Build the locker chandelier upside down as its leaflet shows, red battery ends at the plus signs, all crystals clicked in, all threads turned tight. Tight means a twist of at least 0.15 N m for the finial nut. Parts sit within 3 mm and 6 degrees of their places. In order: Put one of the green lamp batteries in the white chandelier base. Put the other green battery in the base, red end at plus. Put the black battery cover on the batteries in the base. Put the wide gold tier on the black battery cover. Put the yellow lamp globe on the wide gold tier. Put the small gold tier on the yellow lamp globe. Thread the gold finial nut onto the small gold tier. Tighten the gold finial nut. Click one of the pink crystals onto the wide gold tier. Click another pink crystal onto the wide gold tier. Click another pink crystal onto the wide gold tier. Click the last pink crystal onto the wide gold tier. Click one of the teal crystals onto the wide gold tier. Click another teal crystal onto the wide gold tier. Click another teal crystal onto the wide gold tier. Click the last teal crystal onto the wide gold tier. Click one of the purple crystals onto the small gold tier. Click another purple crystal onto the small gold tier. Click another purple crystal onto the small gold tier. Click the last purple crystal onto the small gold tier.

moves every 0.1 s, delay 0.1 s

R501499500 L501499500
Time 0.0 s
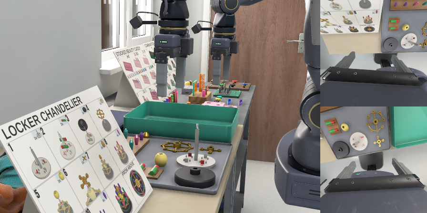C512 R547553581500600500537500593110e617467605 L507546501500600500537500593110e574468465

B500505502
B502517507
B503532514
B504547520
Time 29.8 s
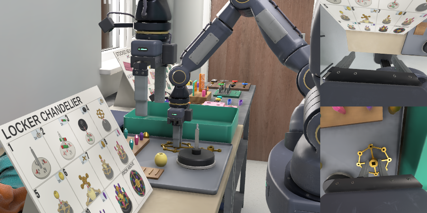C512 R517610600500600500527500596024e567491595 L496546457500600500527500596110e567468428

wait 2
R501492500
R501482500
R501466499
R501453498
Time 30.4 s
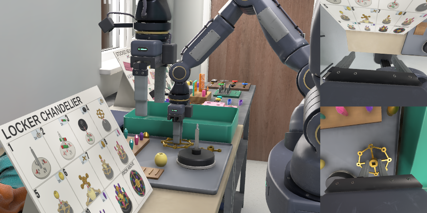C512 R517605600500600500527500596024e569489595 L496546457500600500527500596110e567468428

R503446492
R505448483
R510456469500502499500
R514467457
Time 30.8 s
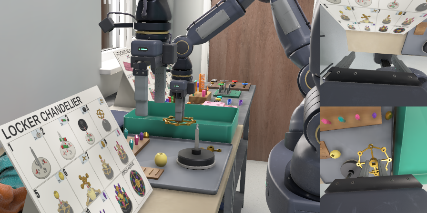C512 R518584596499600500527500596024e580479590 L496546457500600500527500596110e567468428

R516479449500503500500
R517486446500503500500
R517490446499503500500
R515493453499502500500
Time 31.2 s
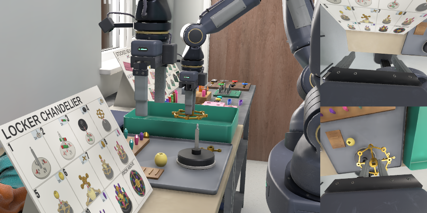C512 R525576575500600501532500595024e588472583 L496546457500600500527500596110e567468428

R511501467499502500500
R506508482
R503508494
hold
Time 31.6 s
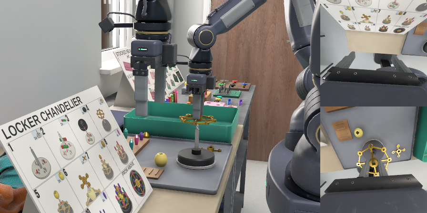C512 R529577563500600500534500594024e590471580 L496546457500600500527500596110e567468428

hold
hold
R501504500
R500508500
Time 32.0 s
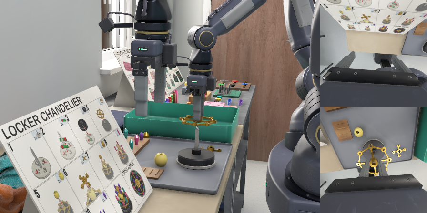C512 R529578563500600499534501594024e589471580 L496546457500600500527500596110e567468428

R501512500501500501500
R501513500
R501514500
R501516500
